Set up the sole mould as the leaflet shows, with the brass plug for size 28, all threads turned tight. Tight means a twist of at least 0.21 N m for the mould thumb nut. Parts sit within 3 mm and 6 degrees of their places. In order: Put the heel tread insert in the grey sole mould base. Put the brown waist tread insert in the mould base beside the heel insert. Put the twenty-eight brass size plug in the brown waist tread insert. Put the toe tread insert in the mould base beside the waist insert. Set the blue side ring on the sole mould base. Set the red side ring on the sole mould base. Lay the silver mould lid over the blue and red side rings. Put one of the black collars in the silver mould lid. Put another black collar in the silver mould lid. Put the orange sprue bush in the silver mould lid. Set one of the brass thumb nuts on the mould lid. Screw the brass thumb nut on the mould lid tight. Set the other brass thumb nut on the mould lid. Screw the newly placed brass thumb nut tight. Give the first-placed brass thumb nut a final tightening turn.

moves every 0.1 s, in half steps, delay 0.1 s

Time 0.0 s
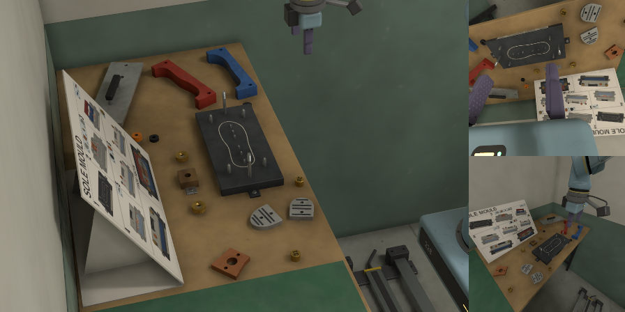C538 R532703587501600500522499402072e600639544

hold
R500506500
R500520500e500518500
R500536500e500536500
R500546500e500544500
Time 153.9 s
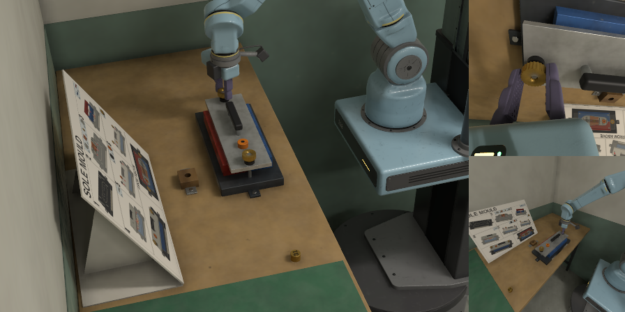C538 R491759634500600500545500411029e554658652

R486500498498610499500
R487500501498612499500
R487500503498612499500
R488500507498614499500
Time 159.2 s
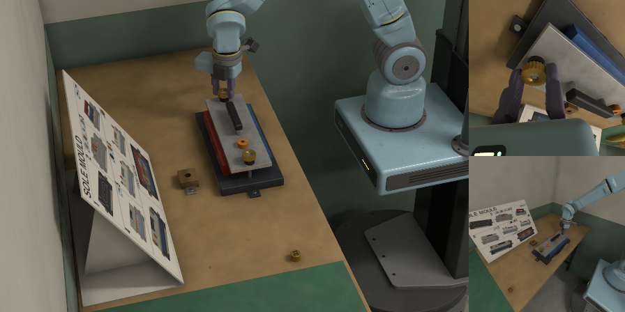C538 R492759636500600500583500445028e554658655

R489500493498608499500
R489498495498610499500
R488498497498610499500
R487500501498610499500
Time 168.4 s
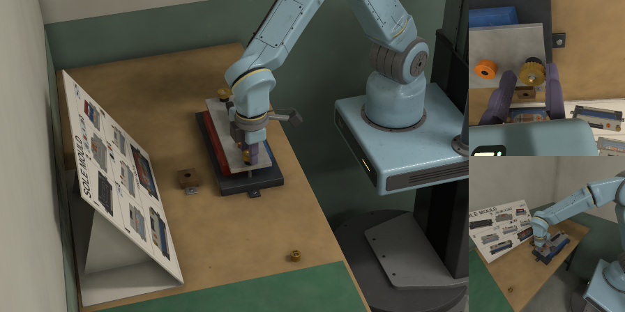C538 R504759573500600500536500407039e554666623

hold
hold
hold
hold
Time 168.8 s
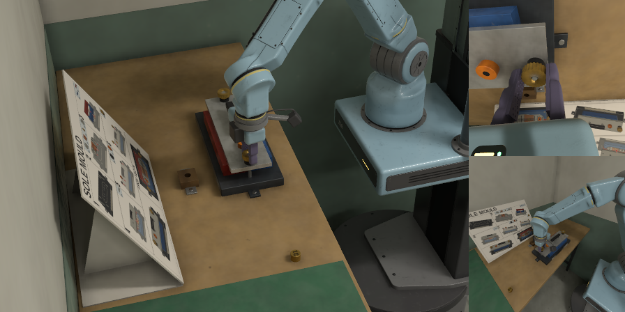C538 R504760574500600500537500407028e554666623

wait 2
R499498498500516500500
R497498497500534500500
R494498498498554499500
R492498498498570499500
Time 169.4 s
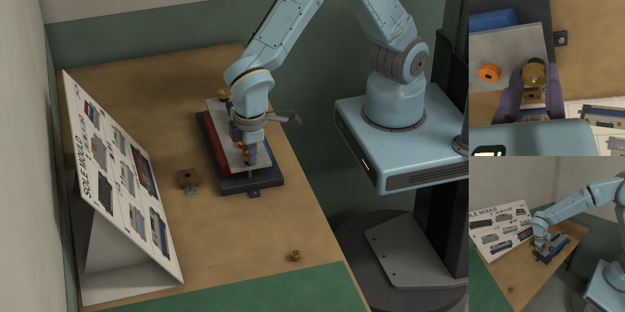C538 R504760573500600500525500403028e554667622

R492498500498578499500
R491498502498578499500
R491498502498578499500
R500500500500500500500
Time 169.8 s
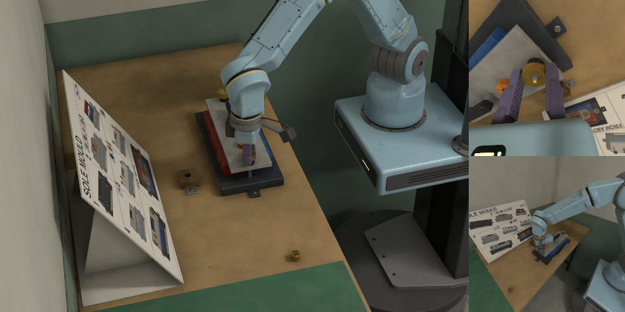C538 R502760573500600500471500404028e556667619

hold
hold
hold
hold
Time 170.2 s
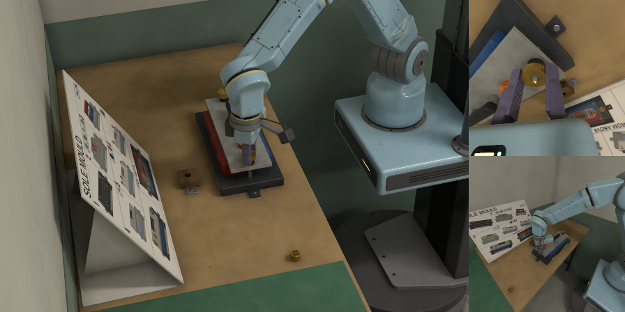C538 R502760573500600500471500404028e556667619

R500500500500502500500
R498500501500508500500
R498500501500518500500
R500500500500498500500
hold
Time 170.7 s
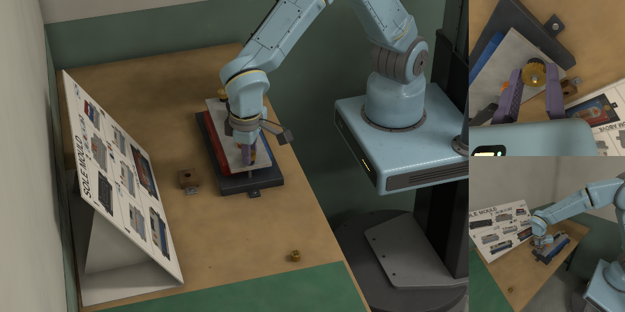C538 R501760573500600500465500406028e556667619

hold
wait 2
R500500500500500500511
hold
hold
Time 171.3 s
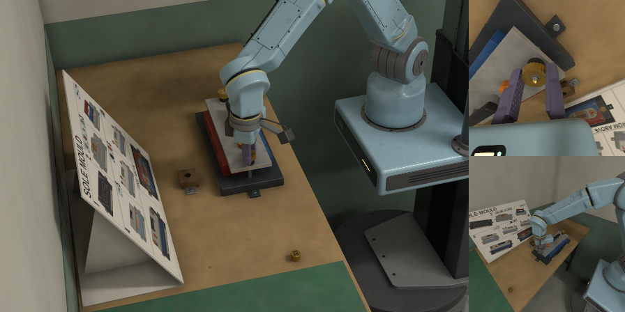C538 R502760573500600500470500405029e556667619

hold
R500498500
R501498498
R499496496
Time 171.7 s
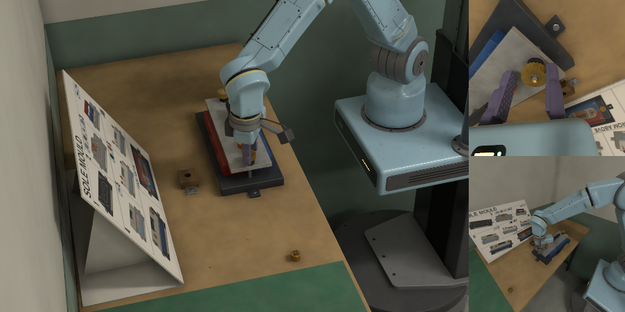C538 R502760573500600500470500405039e556667619

R499480496
R501460498
R504434501
R510418503
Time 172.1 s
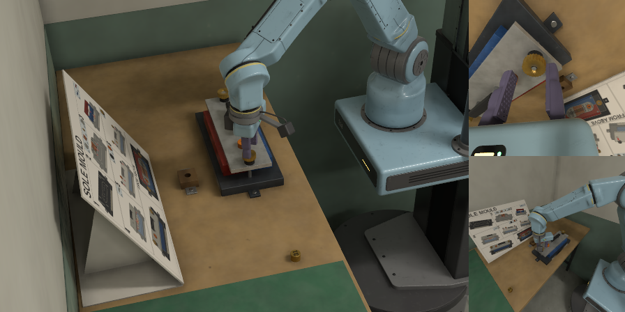C538 R502753573501600500470500405039e557666620

R533414507
R553422512
R559440513
R555456512
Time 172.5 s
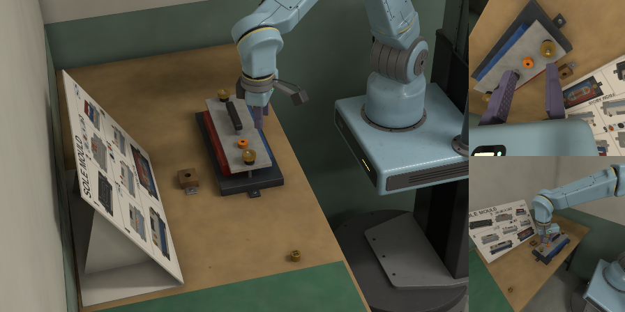C538 R510736574500600500470500405039e565660627

R545470508
R531480506
R515492504
hold
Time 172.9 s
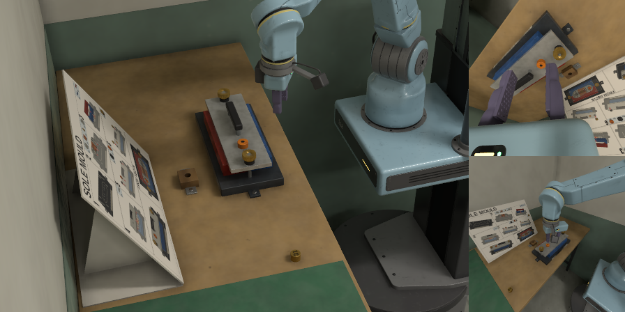C538 R518730576500600500470500405039e573656633

hold
hold
R500500500
hold
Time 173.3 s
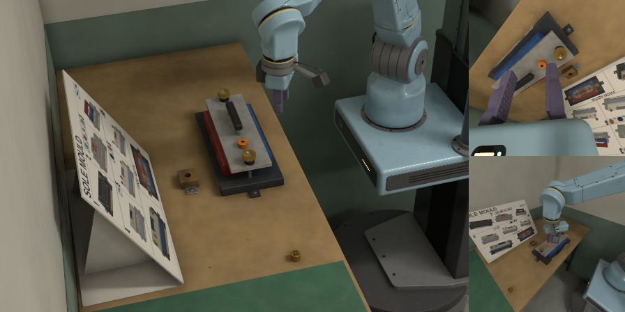C538 R518730576500600500470500405039e573656633

hold
hold
hold
hold
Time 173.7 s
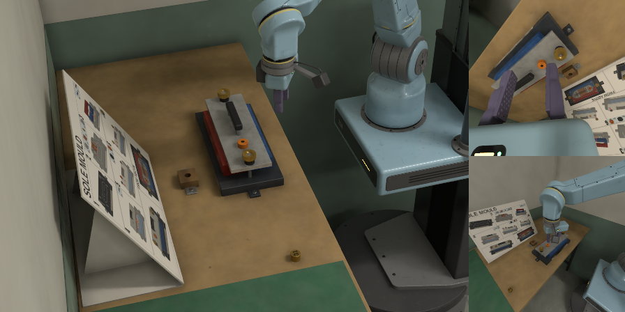C538 R519730576500600500470500405039e573656633

done
